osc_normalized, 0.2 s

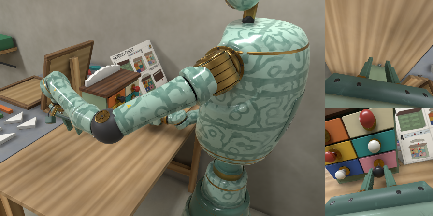R 466 -22 66, 99 8 -11, 8 -100 1, 28. L 521 338 144, 2 -26 -97, 100 8 0, 35. Base. Camera -162 887 716, 43 -76 -49, -86 -51 5

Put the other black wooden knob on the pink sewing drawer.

[0.028, -0.007, -0.003, 0.010, -0.010, -0.013, 1.00, 0.000, 0.000, 0.000, 0.000, 0.000, 0.000, 0.36, 0.000, 0.000, 0.000]
